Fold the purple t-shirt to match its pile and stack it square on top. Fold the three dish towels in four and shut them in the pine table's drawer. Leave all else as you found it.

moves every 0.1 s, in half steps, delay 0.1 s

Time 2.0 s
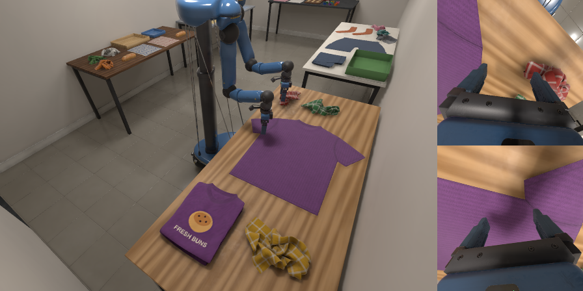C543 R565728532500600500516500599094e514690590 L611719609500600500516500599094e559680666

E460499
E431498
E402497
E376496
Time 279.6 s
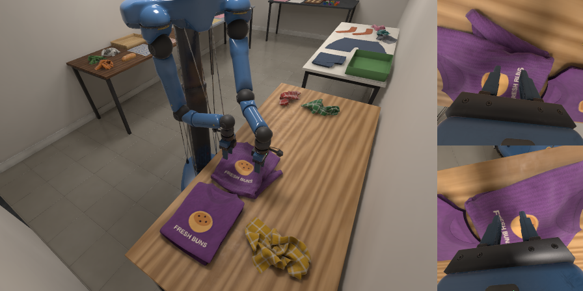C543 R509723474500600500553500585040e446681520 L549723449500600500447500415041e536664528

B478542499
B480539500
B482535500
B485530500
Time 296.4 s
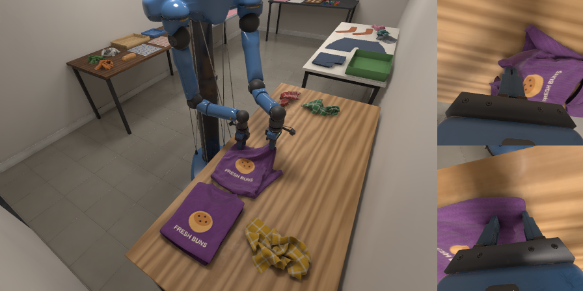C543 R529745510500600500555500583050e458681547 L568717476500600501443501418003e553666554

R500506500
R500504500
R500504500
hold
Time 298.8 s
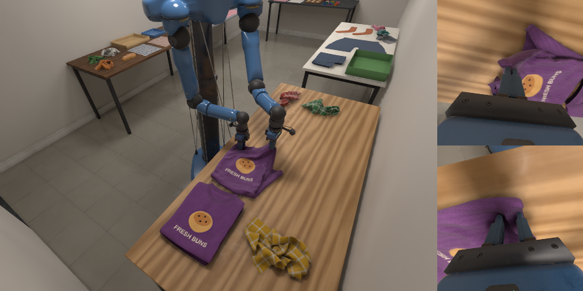C543 R529747509500600499555500583029e459681547 L568717476500600501443501418003e553666554

hold
R499506502502500501494
hold
R499504502503500499494
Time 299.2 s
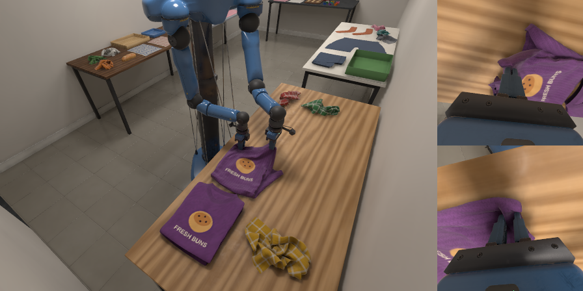C543 R529748509500600499555501583020e459681547 L568717476500600501443501418003e553666554

R499506502
R499506502500500500495
hold
R499506502502500501496
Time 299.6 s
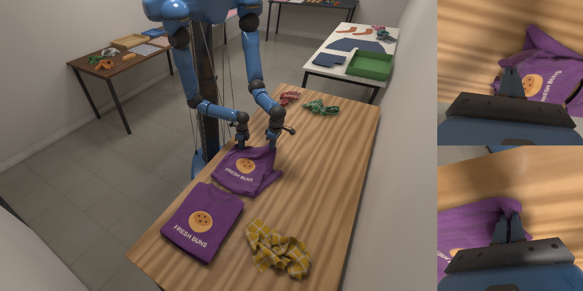C543 R529747509500600499555500583011e459681547 L568717476500600501443501418002e553666554

hold
R497506501
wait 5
R497508501
hold
R497506501
hold
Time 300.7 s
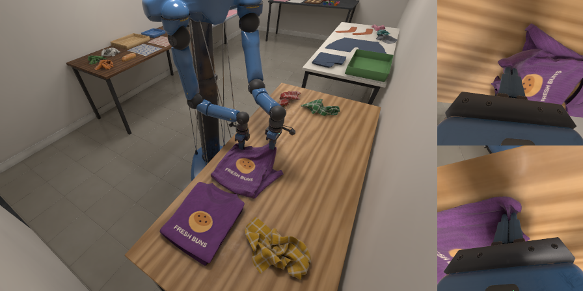C543 R529748509500600500555500583006e459681547 L568717476500600501443501418002e553666554

hold
R497506501500500500500
hold
hold
hold
R497508501
hold
R497506501
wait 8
R497508501
hold
R497506501
hold
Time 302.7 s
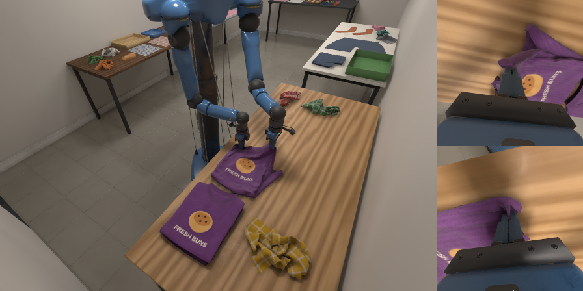C543 R529748509500600500555500583006e459681547 L568717476500600501443501418002e553666554

hold
hold
hold
hold
hold
hold
hold
R497508501
hold
R497506501
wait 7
R497508501
hold
R497506501
hold
hold
hold
hold
hold
hold
R494498499
R491486495500500500500 L501498498
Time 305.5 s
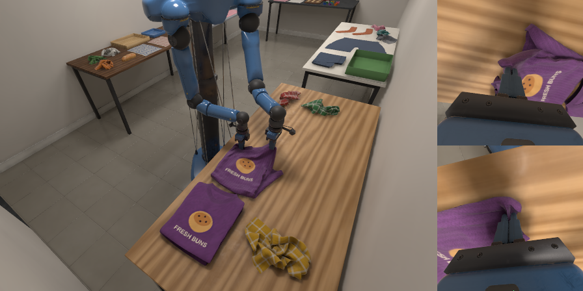C543 R529748509500600500555500583006e459681547 L568717476500600501443501418003e553666554

R490474492 L500498500
R489464491499500497500
R487458491 L499498502
R487458491498500499500 L499496502
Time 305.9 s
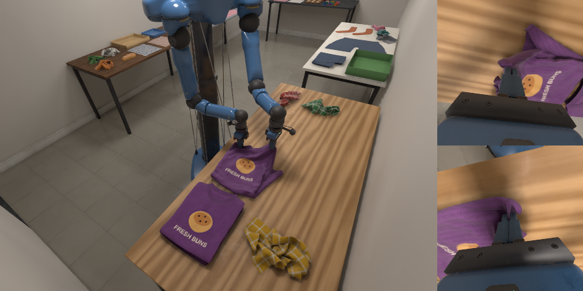C543 R527741508502600499555499583005e456682548 L568717476500600501443501418002e553666554

R487460491498500499500
R488462489 L499498502498502499500
R488460489498500499500
R488460489499500497500 L502498501500500500500
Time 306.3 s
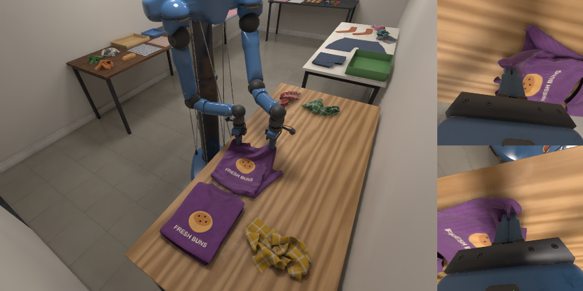C543 R524733506502600499555500583005e455682549 L568717476500600500442500418002e552666554

R487460491499498497500 L502498501
R487460491 L499498502
R487462491498500499500 L499498502
R490462490
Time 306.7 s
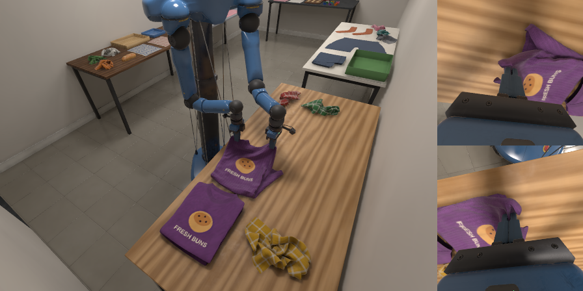C543 R521724503504600498554499584005e454682549 L568716477500600500442500418002e552666554

R490470492498500499500
R494480494 L500498500
R496490498
hold
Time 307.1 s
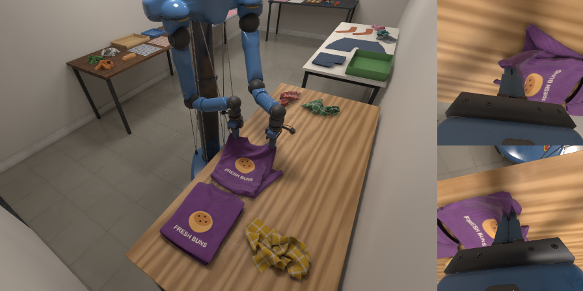C543 R519717501505600497555500584005e454682549 L568716477500600500442500418002e552666554

hold
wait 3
B501499500
B504493500
B509483500
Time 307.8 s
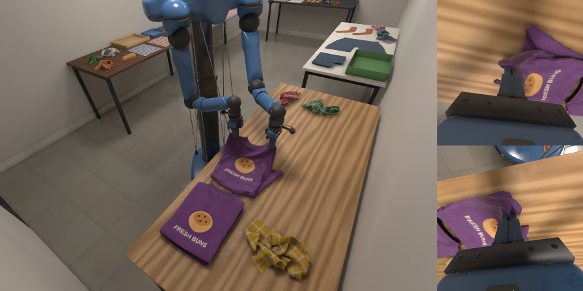C543 R519717501505600497555500584005e454682548 L568716476500600500442500418002e552666554

R497500496 L496500498500500500500 B514472500
B519463500
L493502492 B523456500
B527450500
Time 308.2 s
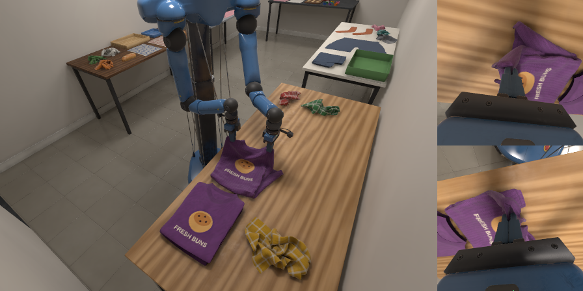C543 R513717492505600496554501584005e447682538 L561716467500600499442499418002e545666544

B529446500
B529444500
B529445500
B528447500
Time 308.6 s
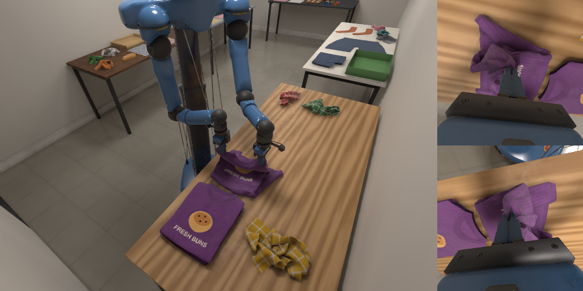C543 R497717468505600497555500584005e433682515 L546716443500600500442500418002e531666522

B526451499
B523456499
B519464500
B514473500
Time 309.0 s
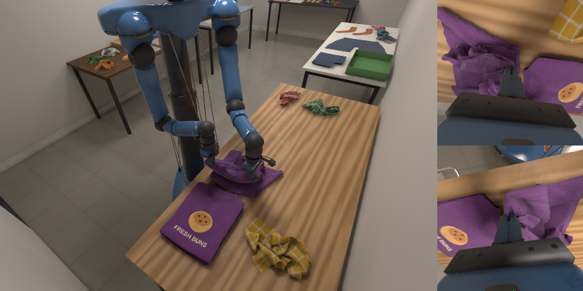C543 R483717446505600497555500584005e419682494 L531716422500600500442500419002e517666500

B509483500
hold
hold
hold
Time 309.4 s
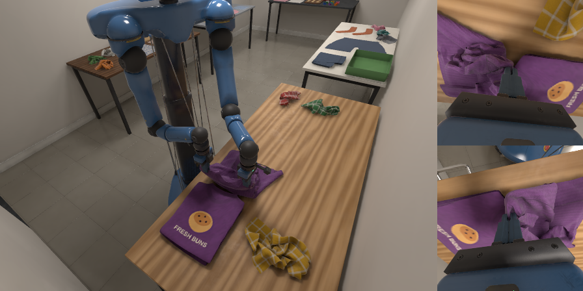C543 R478717438506600497555499584005e413682486 L526716414500600500442501418002e511666492

hold
hold
hold
hold
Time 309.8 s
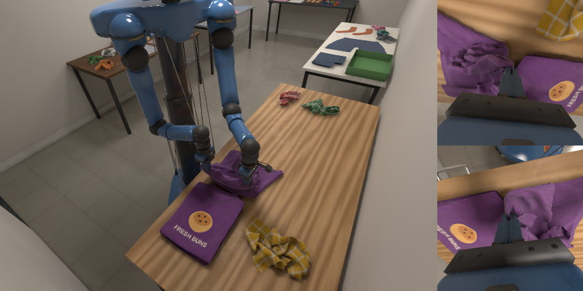C543 R479717440505600496555500584005e414682487 L527716415500600500442500418002e512666493

hold
hold
hold
hold
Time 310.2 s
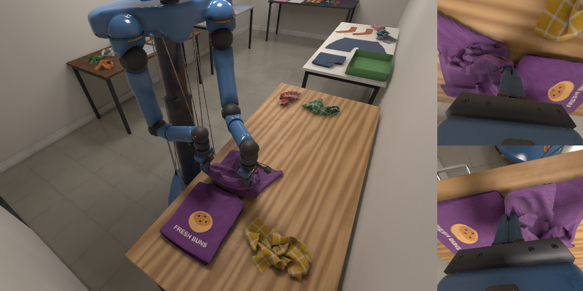C543 R478717439505600497555500584005e413682486 L527716414500600500442500418002e512666493

hold
hold
B502497500
B506489500
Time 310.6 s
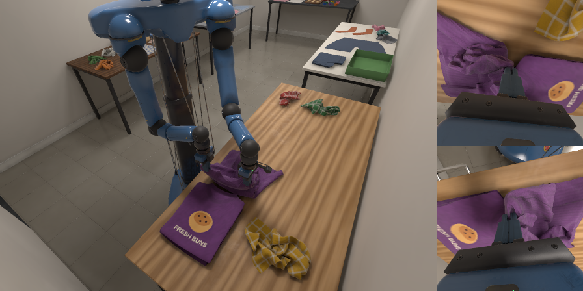C543 R478717439505600497555500584005e414682487 L527716415500600500442500418002e512666493

B511478500
B516468500
B521460500
B525453500
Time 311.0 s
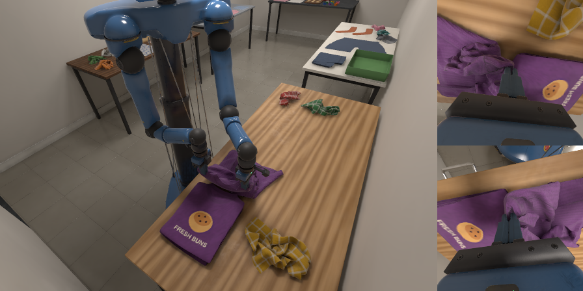C543 R474717432505600496555501584005e408682478 L522716408500600499442499418002e506666485

B527447500
B528445501
B529445501
B528446500
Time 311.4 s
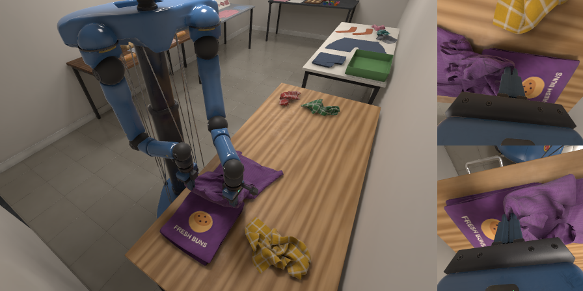C543 R459717410505600497555500584005e394682457 L507716385500600500442500418002e492666463

B526449500
B524454500
B521461500
B516469500
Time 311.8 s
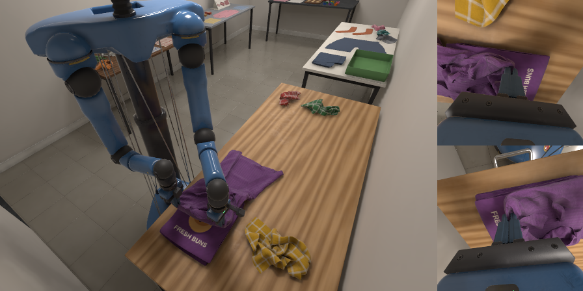C543 R444717388505600497554500584005e379682435 L493716363500600500442500418002e478666441

B511479500
B506489500
hold
hold
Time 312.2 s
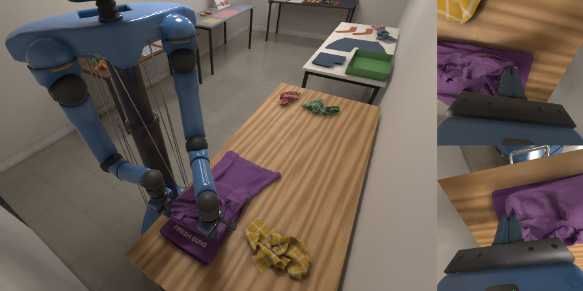C543 R437717378506600497555499584005e373682425 L486716353500600500442501418002e471666432

hold
hold
hold
hold
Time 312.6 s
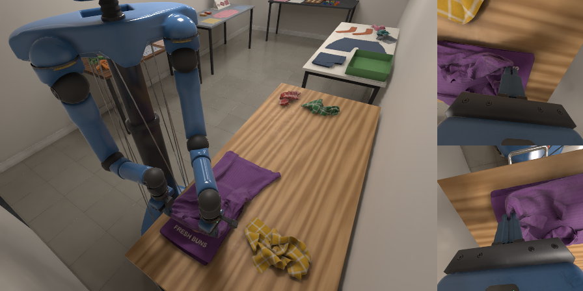C543 R438717379505600496554500584005e373682426 L487716355500600500442500418002e471666432

hold
hold
hold
hold
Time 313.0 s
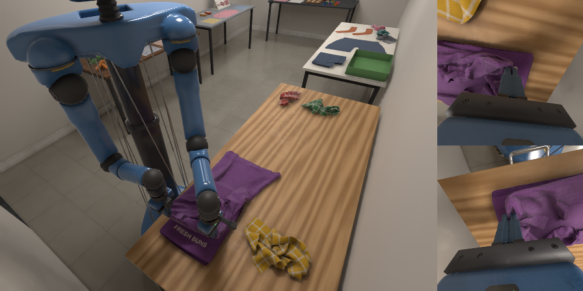C543 R438717378505600497555500584005e373682426 L486716354500600500442500418002e471666432

hold
hold
R497506496 L497508496
R496514495 L495516493
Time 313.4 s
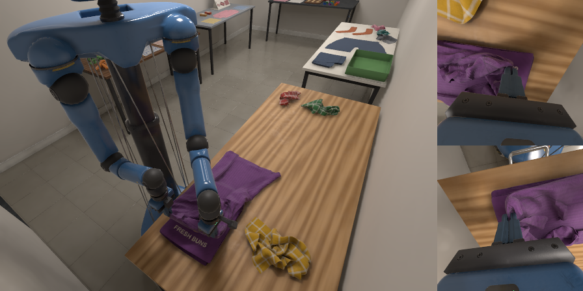C543 R438717378505600497554500584005e373682426 L487716354500600500442500418002e471666432

R495522493 L494522490
R493528492501500503500 L492528489
R492530489 L492532489
R492530489 L491532488
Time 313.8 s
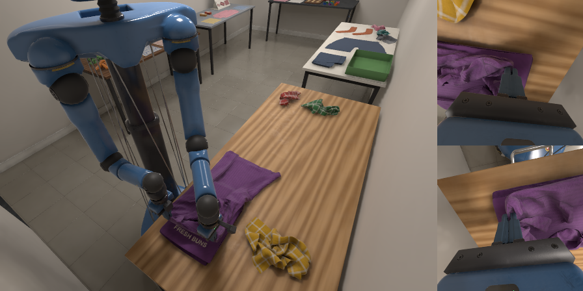C543 R437722377504600497554500584005e373682426 L485721352500600500442500418002e471665430

R491530491 L492530486
R492528489502500501500 L492530486
R492528489 L491530488
R494528490 L492528489
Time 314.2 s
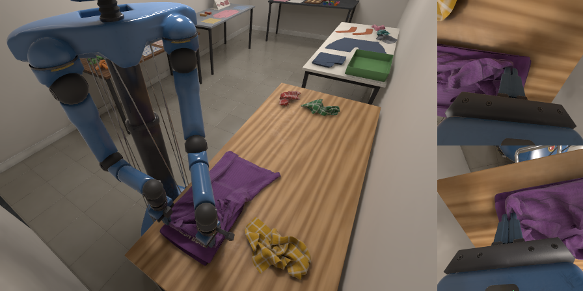C543 R435729375504600498555500584005e372682426 L483728349500600500442500418002e471663427

R495522493499500502500 L494524490
R496514495 L497516494
L497506496
R498502499
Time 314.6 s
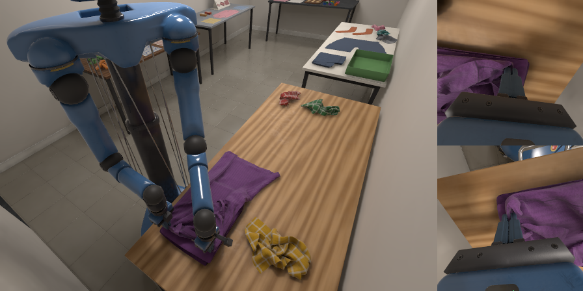C543 R434734373503600498555500584006e372682426 L482734347500600500442500418002e470661424

hold
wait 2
R500498500500500500515 L500500500500500500518
R497500496 L499500497
R497498494500502500535 L497500494499500502538
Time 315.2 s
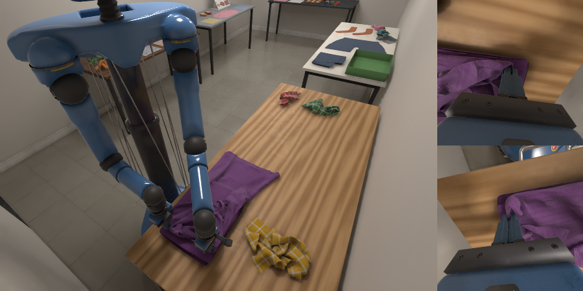C543 R434734373503600498555500584006e372682426 L482734347500600500442500418002e470661424

R496490495 L496492495
R497482496 L496482498
R498478499 L498478499
R500478500498500499500 L500478500500500500511
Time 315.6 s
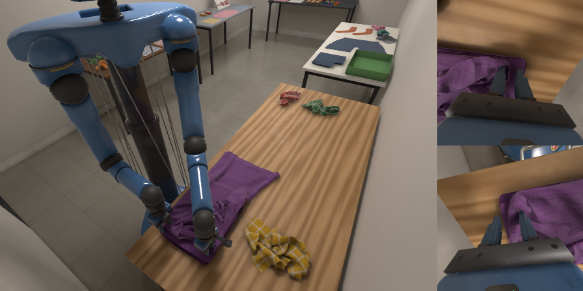C543 R433732371503600498556500583041e372682425 L481732345499600500442499418031e470661424

R502480501 L502480501
R499480502499500497500 L499480502
R500480500 L500480500
R499480502498500499500 L500480500
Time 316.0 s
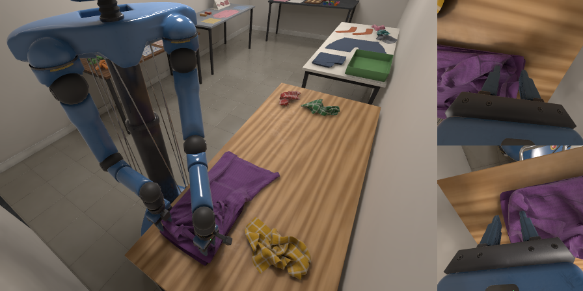C543 R434727371505600497556500583041e372682426 L481728346499600499442499418042e470661425

R501480503498500499500 L502480501
R501480503 L501480503
R501480503499500497500 L501480503
R500480504499500497503 L501480503
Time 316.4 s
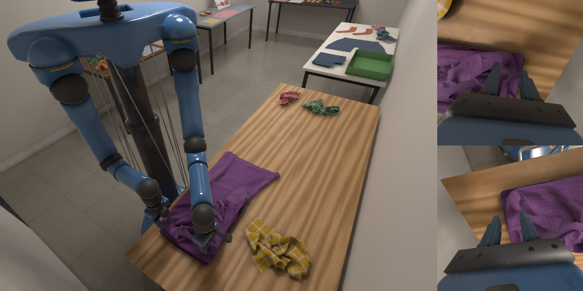C543 R434723372505600496556500583041e372682426 L482723346499600500442499418042e470662425

R500480504498500499500 L502478501
R502480505498500499500 L501480503500500500503
R503480506499500497500 L503480504
R503480506 L504480505
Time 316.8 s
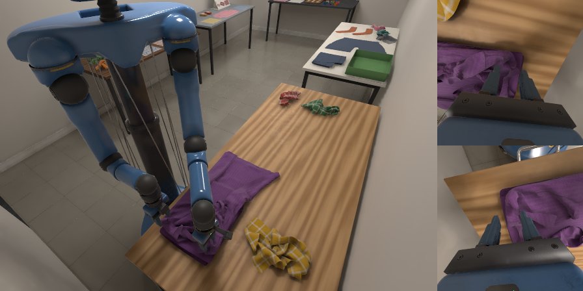C543 R434718373507600495556500583044e372682426 L482719346499600499442499418042e470662426

R502484505498500499500 L503484504
R501490503 L501490503
R499494502
hold
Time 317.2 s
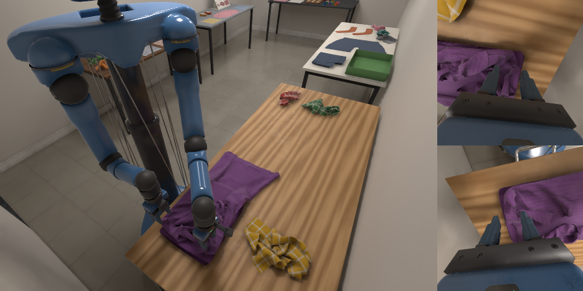C543 R434715374508600494556500583044e372682426 L482715347499600499442499418045e470662426

hold
L500498500
hold
B499502500
B497506500
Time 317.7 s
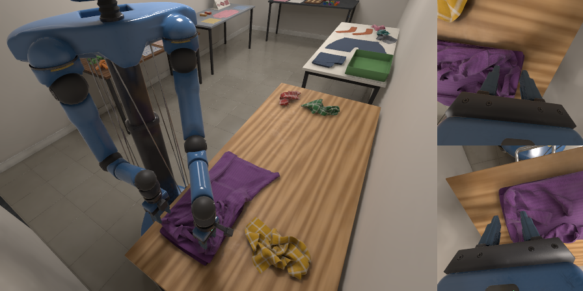C543 R434715374508600494556500583044e372682426 L482715347499600500442499418045e470662426

B494511500
B492516500
B490520500
B488524499
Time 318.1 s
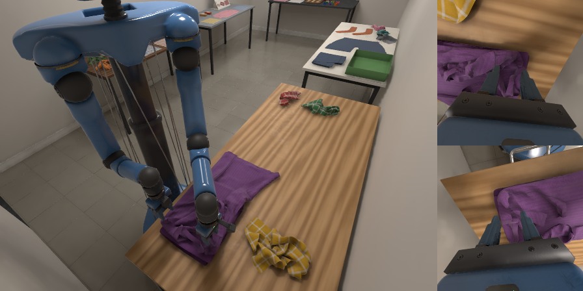C543 R438715380508600494556500583044e376682432 L486715353500600500442499418045e475662432

B486528499
B484531500
B483534500
B481538499
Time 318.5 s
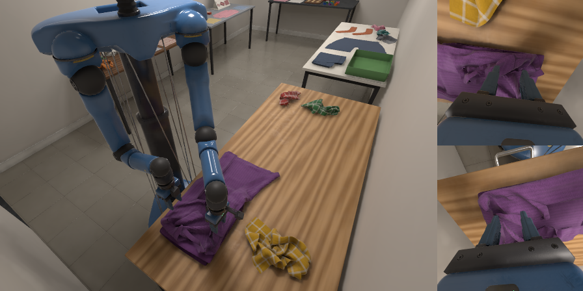C543 R446715391508600494556500583044e382682442 L494715364499600500442499418045e481662441

B480541499
B479543500
B477545500
R502500501 B476547499
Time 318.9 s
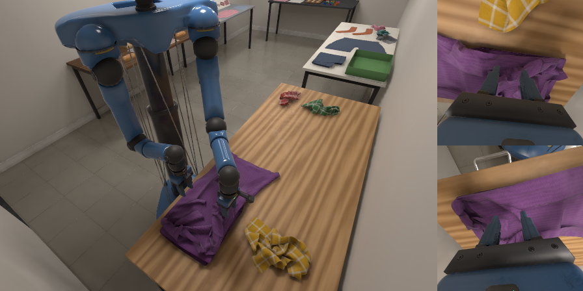C543 R457715408508600494556500583044e393682458 L506715381499600500442499419045e492662458

B476548499
B476548500
B475549500
B475550499
